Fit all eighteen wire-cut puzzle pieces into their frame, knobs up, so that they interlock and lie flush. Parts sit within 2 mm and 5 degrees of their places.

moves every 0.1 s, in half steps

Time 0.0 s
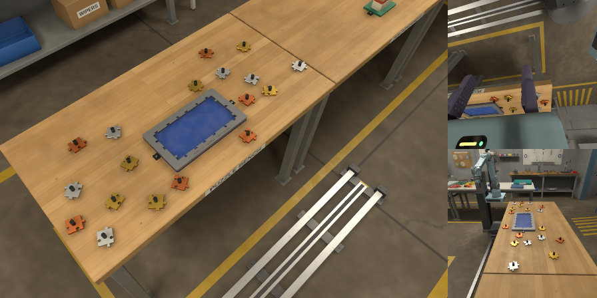C557 R482707261500600501427501431072e419623223

hold
B500498500
B500492500
B500483500
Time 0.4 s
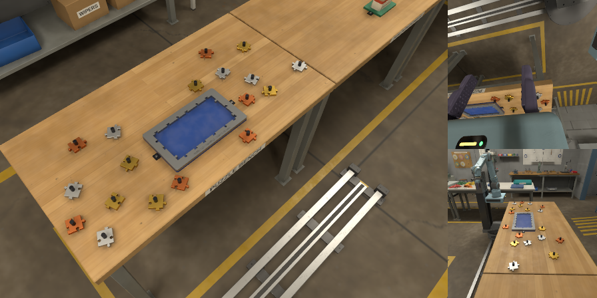C557 R484707263500600501427501431072e420623224

B500474500
B500467500
B499460500
B499453500
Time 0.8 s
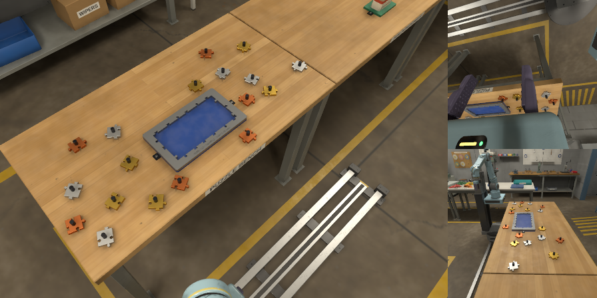C557 R495707273500600501427501431072e430623233

B500447500
B500442500
B499439500
B499437499
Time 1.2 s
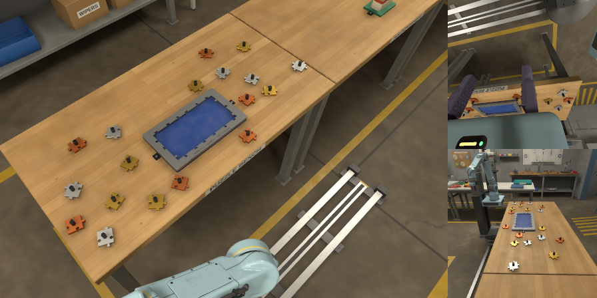C557 R514707291500600501427501431072e449623250

B500435499
B500432500
B499432500
B499434500
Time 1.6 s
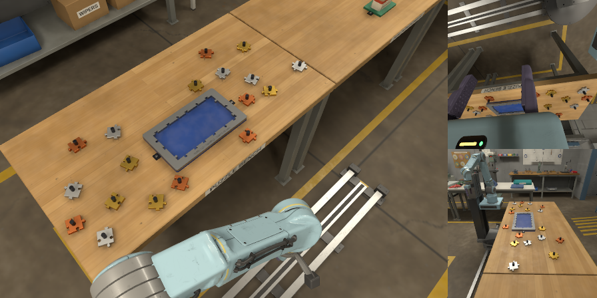C557 R536707311500600501427501431072e470623270

B500436500
B500439500
B499442500
B499448500
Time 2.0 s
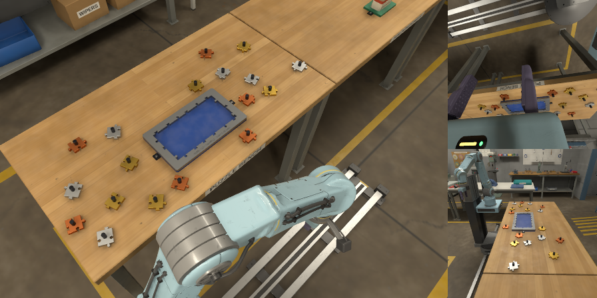C557 R555707330500600501427501431072e490623289

B500455500
B500461500
B500468500
B500475500
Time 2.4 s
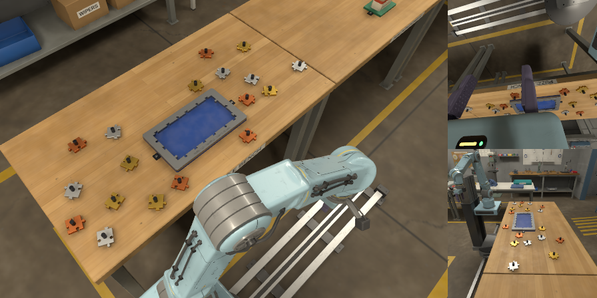C557 R567707341500600501427501431072e503623301

B500483500
B500492500
hold
hold
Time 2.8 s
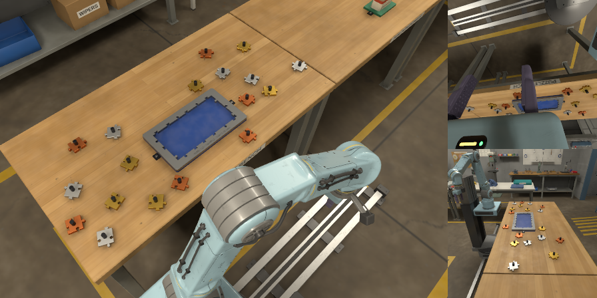C557 R569707343500600501427501431072e506623304

hold
hold
hold
R493506513500500500460
R486512528500500500460
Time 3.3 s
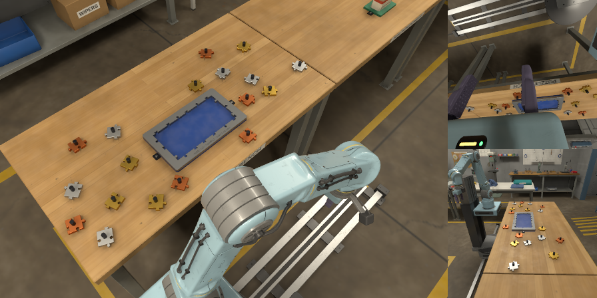C557 R569707344500600501427501431072e506623305

R474520550500500500460
R464528568500500500460
R458532580
R457534584500502500500
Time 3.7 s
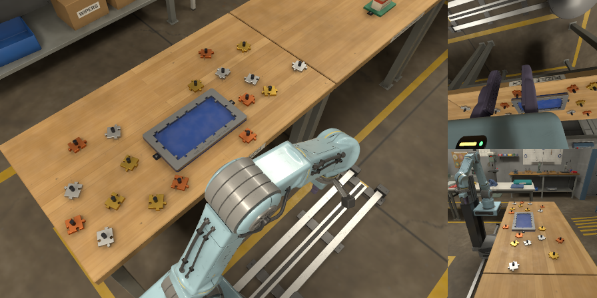C557 R562713357500600500427500431026e508625310

R457534584
R457534584
R457536584500502500500
R456534582
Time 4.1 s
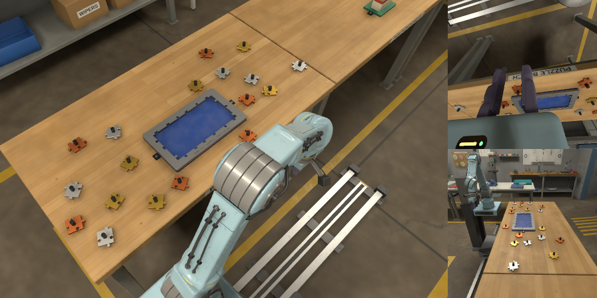C557 R552720376500600500426500433025e511628320

R456534582
R456534582500502500500e515526554
R458536582
R458534582
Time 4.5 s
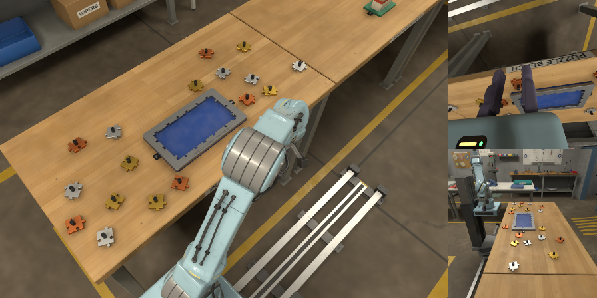C557 R543728394500600499425500433025e514634333

R454534584501502499500
R456534582
R457536584
R458536580500502500500
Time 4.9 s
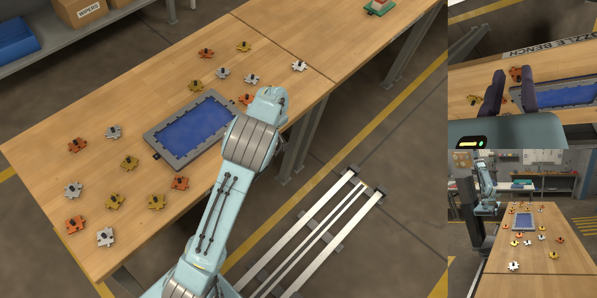C557 R533736412500600500425500434025e513642347

R457536581
R460534575
R467530563
R474526550
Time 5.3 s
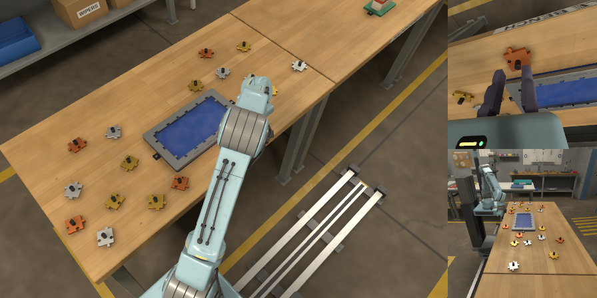C557 R524743428500600499424500435025e510651360

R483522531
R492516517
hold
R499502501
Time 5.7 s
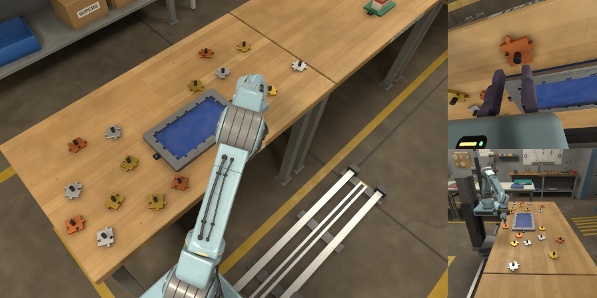C557 R522746433500600500424500435025e509655364

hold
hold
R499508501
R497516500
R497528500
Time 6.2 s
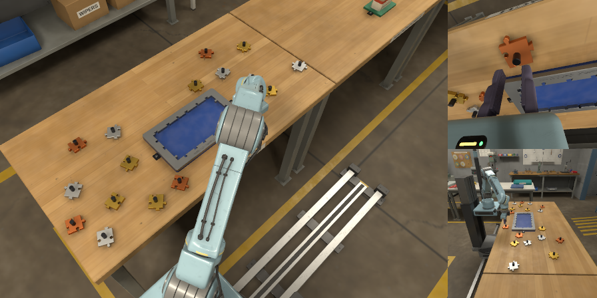C557 R521748433500600500424500435025e509656365

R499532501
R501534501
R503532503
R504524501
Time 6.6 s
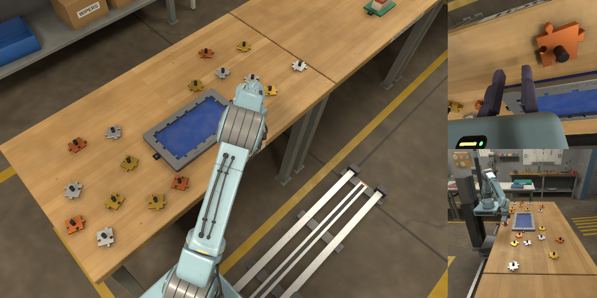C557 R521755434500600500424500435025e510660368

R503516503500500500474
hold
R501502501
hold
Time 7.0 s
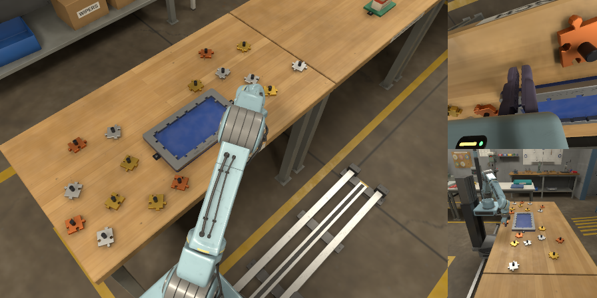C557 R522757434500600500424500435000e511661369

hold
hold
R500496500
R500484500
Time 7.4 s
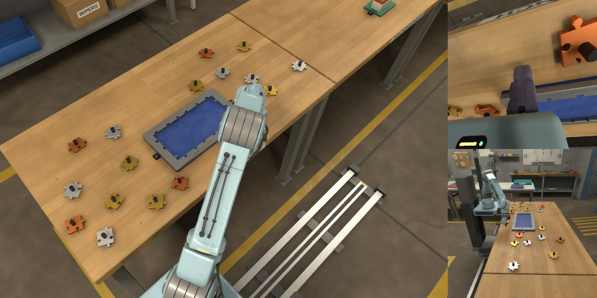C557 R522757434500600500424500435000e511661368

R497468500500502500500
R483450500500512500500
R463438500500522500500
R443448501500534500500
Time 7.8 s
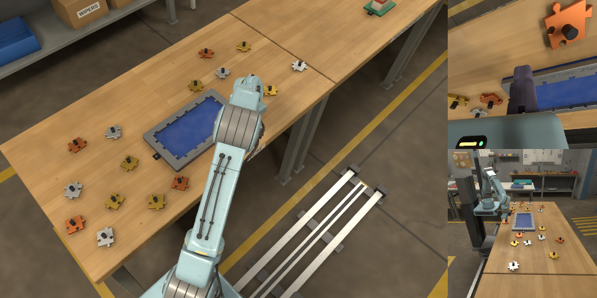C557 R518747434500600500419500442000e507655365

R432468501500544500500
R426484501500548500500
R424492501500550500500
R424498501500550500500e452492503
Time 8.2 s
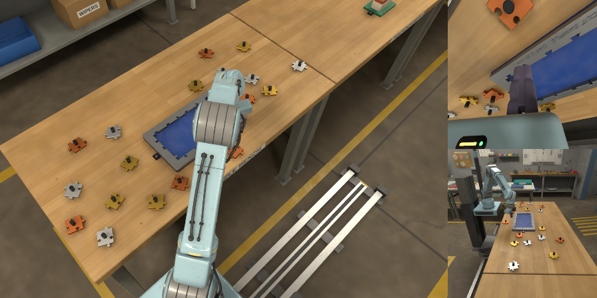C557 R502742434500600500403500474000e495651364

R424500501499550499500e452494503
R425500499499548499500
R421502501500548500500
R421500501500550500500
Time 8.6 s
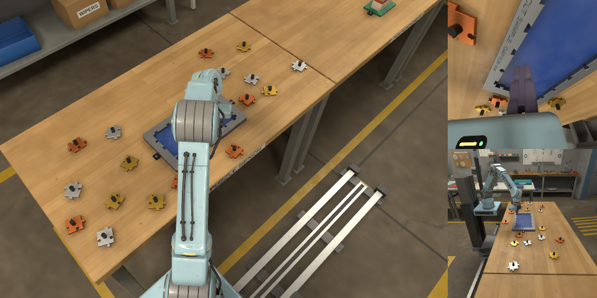C557 R485742434500600500401500511000e484650365

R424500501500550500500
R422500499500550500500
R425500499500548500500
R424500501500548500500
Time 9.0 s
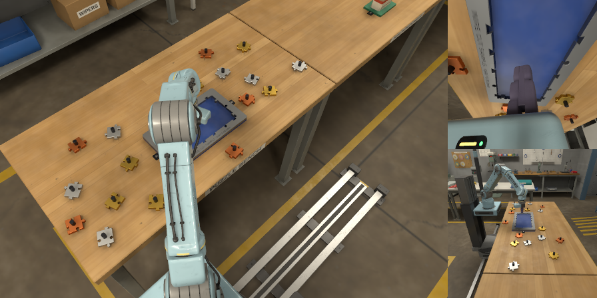C557 R468742434500600500412500547000e471650365

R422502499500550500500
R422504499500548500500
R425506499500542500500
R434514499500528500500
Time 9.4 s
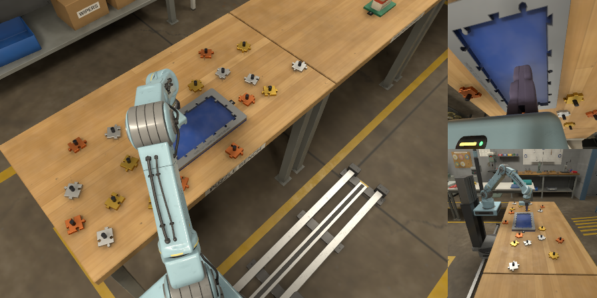C557 R451743434499600500434500575000e459652364

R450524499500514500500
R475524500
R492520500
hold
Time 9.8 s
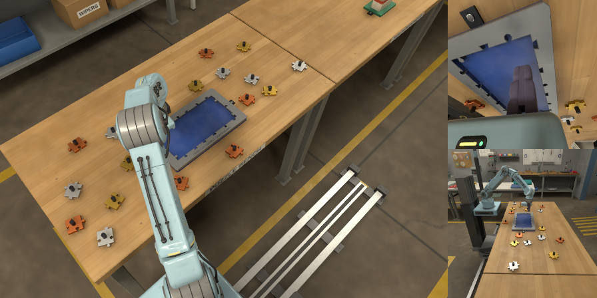C557 R445747433500600500439500579000e454655365

hold
R500500500
hold
R500498500500500500526
R500484500
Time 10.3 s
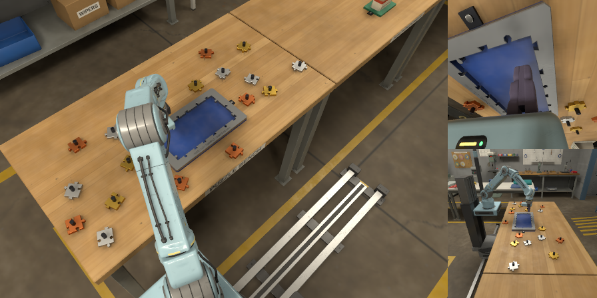C557 R445748433499600500439500579000e454655365

R506472500500498500500
R535476501500486500500
R566488501500472500500
R579496499500458500500
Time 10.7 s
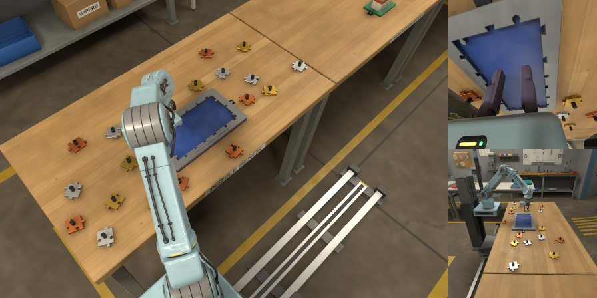C557 R452743434499600500431500572026e460652364

R576498499500450500500
R575500501500446500500
R576500499500446500500
R576500499500446500500
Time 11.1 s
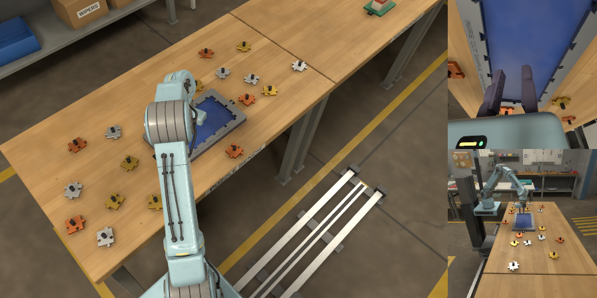C557 R469743434500600500408500539026e472650365

R576500499500446500500
R576500499500446500500
R576500499500446500500
R575500498500446500500
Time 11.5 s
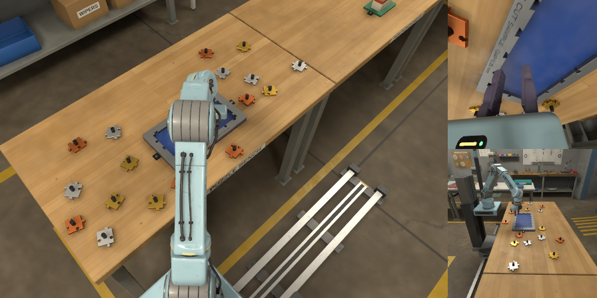C557 R486743434500600500400500499026e485650365

R575500498500446500500
R576500499500446500500
R578500501499446501500
R576500499499446501500
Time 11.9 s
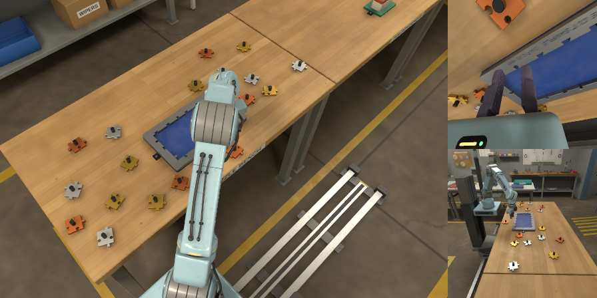C557 R503743433500600500409500458026e497651365

R574502499500452500500
R569504498500466500500
R562506499500482500500
R544508501
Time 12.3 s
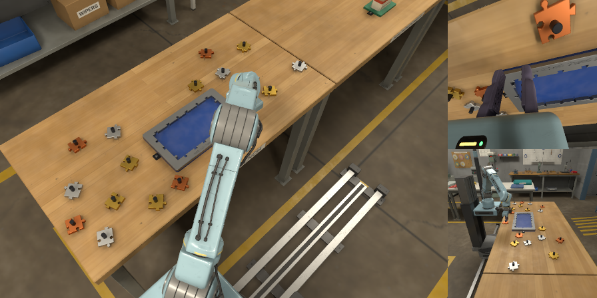C557 R518744433500600499424499436026e507654364

R524508501501498499500
R510506498
hold
hold
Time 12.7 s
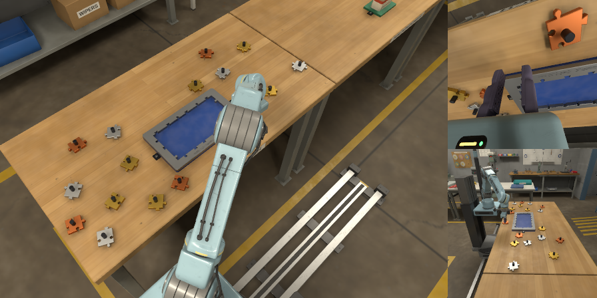C557 R521745433500600500424500435026e509655364

hold
R506488497
R511472491
R525450483e515478470
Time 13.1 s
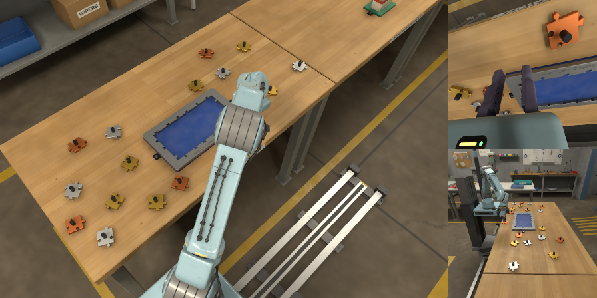C557 R523741432501600500424500435026e509653363

R537436474e518470462
R538436473
R529446478
R522466486499500501500
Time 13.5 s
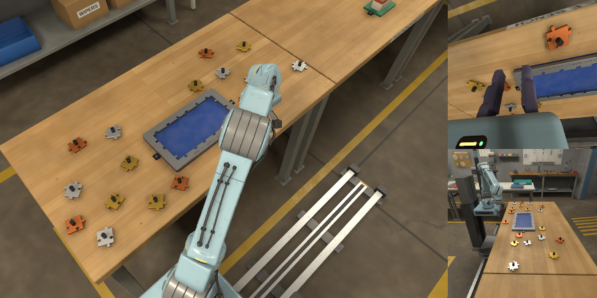C557 R530728427500600500424500435026e511647355

R514480491
R506490497
hold
hold
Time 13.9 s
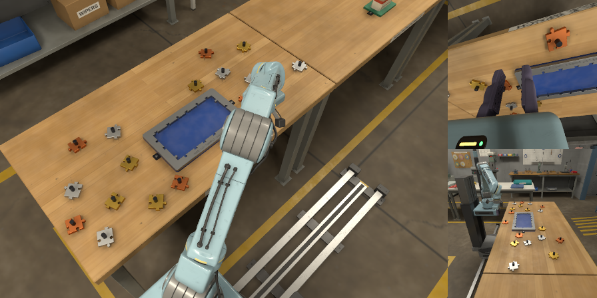C557 R531726426500600500424500435026e512646354

R490508496
R476518490
R455530484
R439542477
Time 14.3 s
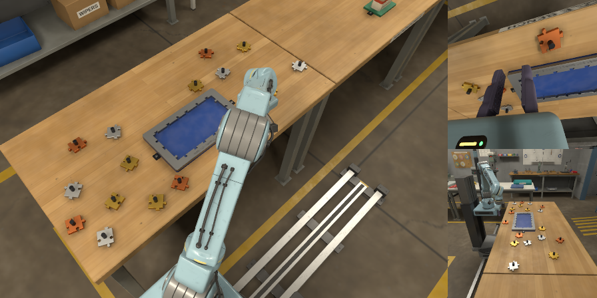C557 R524732423500600499424500435026e510645353

R430550474
R432548475
R443544478
R455538481
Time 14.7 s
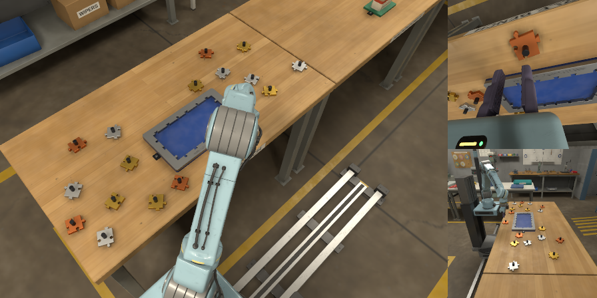C557 R511742418500600499424500435026e504643353

R472528489
R486518494
R494510497
hold
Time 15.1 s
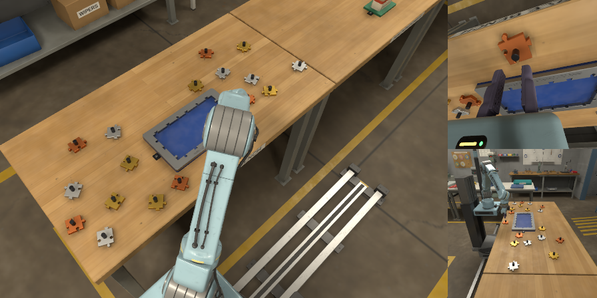C557 R508745417500600499424500435026e503644354

hold
hold
R501508501
R503518500
R503530500
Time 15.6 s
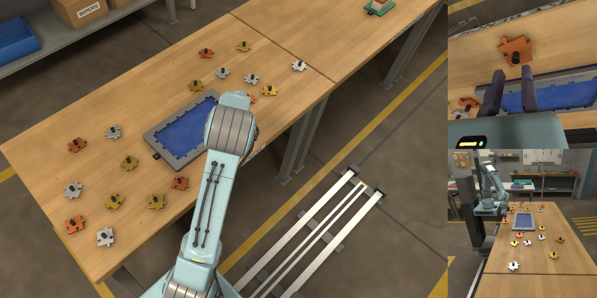C557 R508748417500600499424500435026e503645355

R500536500
R501540501
R503536503
R503526503
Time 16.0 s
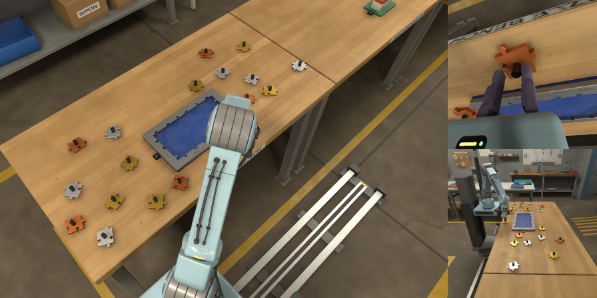C557 R509756417500600499424500435026e504648359

R503516503501500501474
R503508503
hold
hold
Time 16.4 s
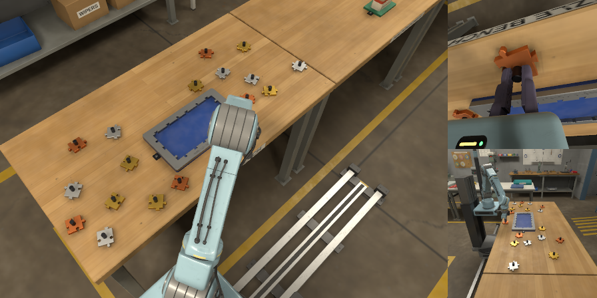C557 R509757418500600500424500435013e505650361

R500498500
R499486499
R497466500500502500500
R482444504501516499500
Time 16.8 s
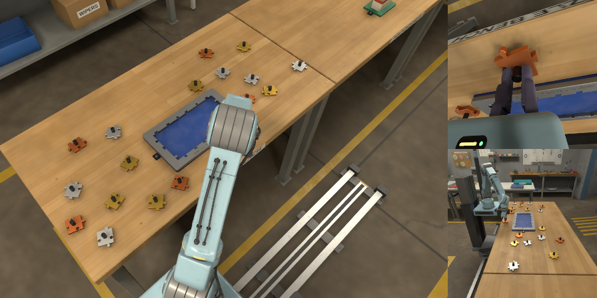C557 R509753417500600500422500437013e505648359

R465434510499530499500
R446446515499542499500
R438466518500552500500
R431484519500556500500
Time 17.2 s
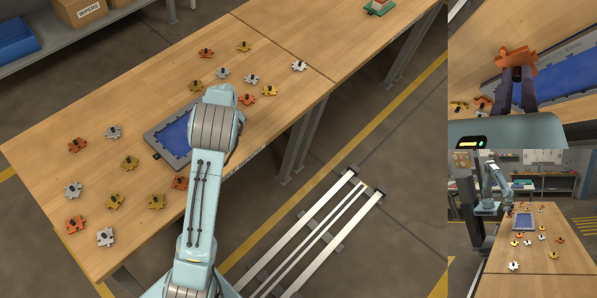C557 R496743421500600500406500467013e495643356

R431492519500556500500
R429498518499556499500
R429498518499556499500
R429498518501556499500
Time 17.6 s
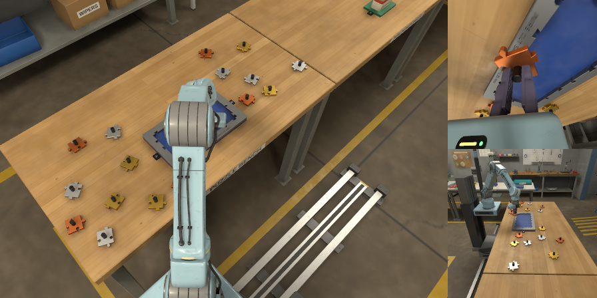C557 R481742425500600500400500510013e483644359

R429498518501556499500
R428498519500556500500
R428500519500556500500e453516510
R429500518500556500500
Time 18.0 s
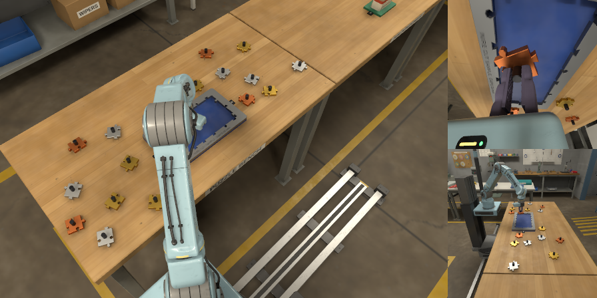C557 R465742429500600500414500550013e471647361

R431500516500554500500
R429502518500554500500
R432506518501550499500
R439512516500536500500
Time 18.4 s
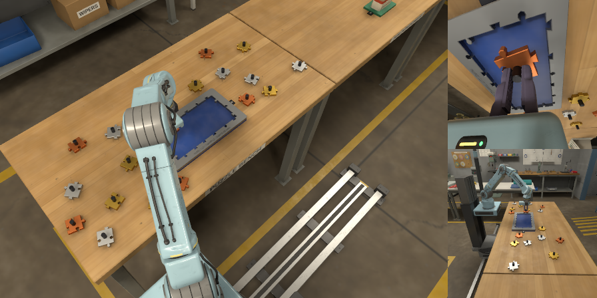C557 R450743432500600500439500579013e459651363

R448520513500520500500
R472522506500508500500
R490518502
R500510500
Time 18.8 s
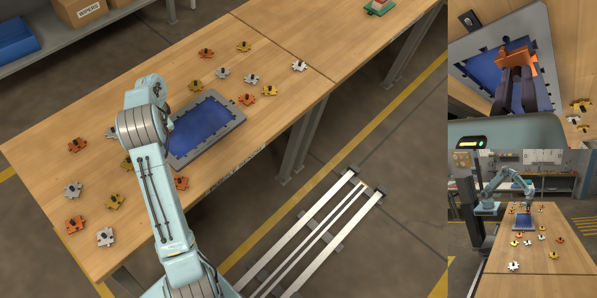C557 R445748434500600500444500583013e454656365

R501502499500500500500
R501498499
hold
R499500501
R496502499500502500500
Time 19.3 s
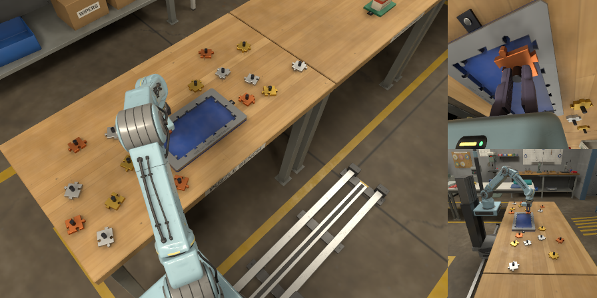C557 R445748434500600500444500583013e454656365

R493504499
R493504499500502500500
R496506499
R499508499
